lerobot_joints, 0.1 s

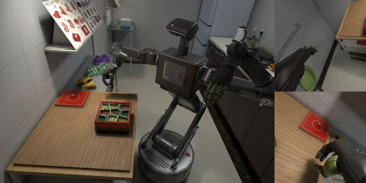R joints 86 78 -74 136 69 -110 109, 354 -348 137, -4 10 -99, 53 -84 -11, 14, tips 15 32 125, 24 61 125, 6 61 125, -10 40 66, -21 39 59. L joints 128 81 -69 125 103 -108 46, 302 329 342, -1 1 -100, -100 0 1, 96, tips 15 30 113, 21 -123 113, 4 -124 114, -12 -124 110, -29 -119 91. Torso joints 336. Base. Camera 1076 526 798, -64 -54 -54, -67 74 4
{"right_j1.pos": 85.9, "right_j2.pos": 77.9, "right_j3.pos": -73.6, "right_j4.pos": 136.1, "right_j5.pos": 68.6, "right_j6.pos": -110.2, "right_j7.pos": 109.3, "right_grip.pos": 14, "right_thumb_x.pos": 15.0, "right_thumb_y.pos": 32.2, "right_thumb_z.pos": 124.7, "right_index_x.pos": 23.5, "right_index_y.pos": 61.2, "right_index_z.pos": 125.2, "right_middle_x.pos": 5.9, "right_middle_y.pos": 60.8, "right_middle_z.pos": 125.3, "right_ring_x.pos": -9.8, "right_ring_y.pos": 40.2, "right_ring_z.pos": 66.0, "right_little_x.pos": -21.2, "right_little_y.pos": 38.8, "right_little_z.pos": 59.4, "left_j1.pos": 127.6, "left_j2.pos": 80.8, "left_j3.pos": -68.7, "left_j4.pos": 125.2, "left_j5.pos": 103.2, "left_j6.pos": -108.4, "left_j7.pos": 46.1, "left_grip.pos": 100, "left_thumb_x.pos": 15.1, "left_thumb_y.pos": 30.1, "left_thumb_z.pos": 112.9, "left_index_x.pos": 21.1, "left_index_y.pos": -123.1, "left_index_z.pos": 112.8, "left_middle_x.pos": 4.0, "left_middle_y.pos": -123.5, "left_middle_z.pos": 113.9, "left_ring_x.pos": -12.3, "left_ring_y.pos": -123.8, "left_ring_z.pos": 110.5, "left_little_x.pos": -28.7, "left_little_y.pos": -118.8, "left_little_z.pos": 90.6, "t1.pos": 335.7, "forward.pos": 0.0, "left.pos": 0.0, "turn_left.pos": 0.0}

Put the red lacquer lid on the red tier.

{"right_j1.pos": 85.9, "right_j2.pos": 78.2, "right_j3.pos": -73.5, "right_j4.pos": 135.1, "right_j5.pos": 68.2, "right_j6.pos": -109.5, "right_j7.pos": 107.5, "right_grip.pos": 17, "right_thumb_x.pos": 14.9, "right_thumb_y.pos": 28.2, "right_thumb_z.pos": 124.7, "right_index_x.pos": 23.5, "right_index_y.pos": 65.2, "right_index_z.pos": 125.2, "right_middle_x.pos": 5.9, "right_middle_y.pos": 64.8, "right_middle_z.pos": 125.3, "right_ring_x.pos": -9.8, "right_ring_y.pos": 40.3, "right_ring_z.pos": 65.3, "right_little_x.pos": -20.9, "right_little_y.pos": 38.9, "right_little_z.pos": 58.6, "left_j1.pos": 127.6, "left_j2.pos": 80.8, "left_j3.pos": -68.7, "left_j4.pos": 125.1, "left_j5.pos": 103.2, "left_j6.pos": -108.3, "left_j7.pos": 46.1, "left_grip.pos": 100, "left_thumb_x.pos": 15.2, "left_thumb_y.pos": 30.3, "left_thumb_z.pos": 112.8, "left_index_x.pos": 21.5, "left_index_y.pos": -123.0, "left_index_z.pos": 113.0, "left_middle_x.pos": 3.9, "left_middle_y.pos": -123.4, "left_middle_z.pos": 114.5, "left_ring_x.pos": -12.8, "left_ring_y.pos": -124.3, "left_ring_z.pos": 110.8, "left_little_x.pos": -29.0, "left_little_y.pos": -120.3, "left_little_z.pos": 89.8, "t1.pos": 335.7, "forward.pos": -0.2, "left.pos": -0.1, "turn_left.pos": 0.0}
